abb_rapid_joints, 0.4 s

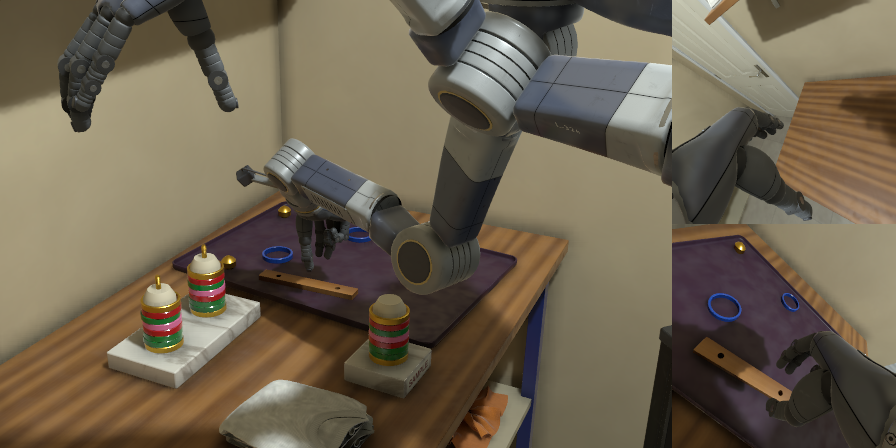R joints 53 23 12 73 -39 -81 68, 207 -649 75, 0 0 -100, -66 -75 0, 41, tips 15 19 125, 24 75 126, 7 75 126, -10 41 66, -22 40 59. L joints -65 95 44 75 -77 -98 -5, 513 -39 538, 0 0 -100, -100 0 0, 96, tips 15 12 123, 21 -106 124, 4 -106 125, -13 -107 122, -28 -104 102. Torso joints 740. Base. Camera 571 643 721, -27 -88 -40, -95 30 -1
T_ROB_R: MoveAbsJ [52.8,22.6,12.0,73.4,-38.5,-81.2,68.3], vmax, fine, tool0;
T_ROB_R: g_MoveTo 41.0;
T_ROB_R: Set_thumb [15.2,18.9,124.8];
T_ROB_R: Set_index [23.5,74.9,125.6];
T_ROB_R: Set_middle [6.5,75.0,125.6];
T_ROB_R: Set_ring [-10.0,40.5,65.6];
T_ROB_R: Set_little [-21.7,39.6,59.3];
T_ROB_L: MoveAbsJ [-65.4,94.9,44.3,74.6,-76.6,-98.4,-5.5], vmax, fine, tool0;
T_ROB_L: g_MoveTo 96.0;
T_ROB_L: Set_thumb [15.1,12.0,123.1];
T_ROB_L: Set_index [21.1,-105.7,124.2];
T_ROB_L: Set_middle [4.0,-106.2,125.3];
T_ROB_L: Set_ring [-12.5,-106.9,121.5];
T_ROB_L: Set_little [-28.1,-104.4,102.2];
Set_torso [739.7];
Set_base [0.0,0.0,0.0];

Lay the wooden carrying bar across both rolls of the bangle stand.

T_ROB_R: MoveAbsJ [53.7,25.4,12.0,65.0,-39.8,-76.2,71.3], vmax, fine, tool0;
T_ROB_R: g_MoveTo 42.0;
T_ROB_R: Set_thumb [15.4,18.7,124.9];
T_ROB_R: Set_index [23.4,74.9,125.8];
T_ROB_R: Set_middle [6.5,75.1,125.7];
T_ROB_R: Set_ring [-10.0,40.6,65.7];
T_ROB_R: Set_little [-21.5,39.6,59.5];
T_ROB_L: MoveAbsJ [-65.4,94.9,44.3,74.4,-76.6,-98.4,-5.3], vmax, fine, tool0;
Set_base [0.1,-0.1,0.0];
